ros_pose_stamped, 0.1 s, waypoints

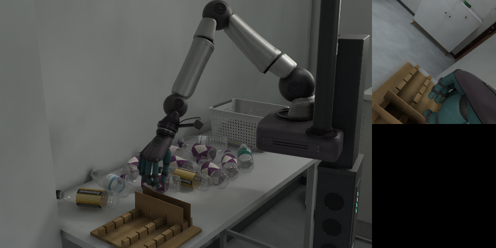R 358 393 908, 0 2 -100, 8 100 2, 20, tips 15 30 124, 21 65 126, 4 64 125, -13 65 122, -28 67 109. Base. Camera -303 1418 1453, 46 -84 -29, -88 -48 -2
pose: {position: {x: 0.3580, y: 0.3928, z: 0.9079}, orientation: {x: -0.038, y: -0.999, z: -0.009, w: 0.001}}
gripper: {position: 0.0196}
thumb: {thumb_x: 0.0151, thumb_y: 0.0299, thumb_z: 0.1241}
index: {index_x: 0.0208, index_y: 0.0646, index_z: 0.1256}
middle: {middle_x: 0.0042, middle_y: 0.0643, middle_z: 0.1250}
ring: {ring_x: -0.0125, ring_y: 0.0651, ring_z: 0.1215}
little: {little_x: -0.0280, little_y: 0.0669, little_z: 0.1095}
base: {forward: 0.0000, left: 0.0000, turn_left: 0.000}

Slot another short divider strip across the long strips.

pose: {position: {x: 0.3568, y: 0.3939, z: 0.8792}, orientation: {x: -0.038, y: -0.999, z: -0.011, w: 0.000}}
thumb: {thumb_x: 0.0152, thumb_y: 0.0295, thumb_z: 0.1238}
index: {index_x: 0.0208, index_y: 0.0651, index_z: 0.1255}
middle: {middle_x: 0.0042, middle_y: 0.0645, middle_z: 0.1251}
ring: {ring_x: -0.0125, ring_y: 0.0646, ring_z: 0.1215}
little: {little_x: -0.0277, little_y: 0.0672, little_z: 0.1095}
base: {forward: -0.0007, left: -0.0002, turn_left: 0.000}
